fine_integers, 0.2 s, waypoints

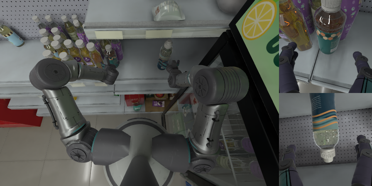R 442 -119 171, 90 10 -42, -10 100 2, 83, tips 0 -50 96, 8 49 97, -8 49 97. L 437 201 131, 79 26 -55, 27 -96 -7, 82, tips 0 47 96, 8 -46 97, -8 -46 97. Camera 38 5 683, 39 3 -92, 8 -100 0
44243,-11889,17144,-848,20056,833,8320,0,-5000,9593,760,4939,9671,-760,4917,9690,43719,20122,13074,-25919,-3104,-13737,8154,0,4692,9576,760,-4592,9711,-760,-4592,9711

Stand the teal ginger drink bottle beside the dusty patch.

42771,-12096,17832,-874,20004,842,8320,0,-5018,9584,760,4906,9722,-760,4912,9720,44573,19868,13062,-25240,-3230,-15939,8160,0,4684,9581,760,-4622,9701,-760,-4622,9701
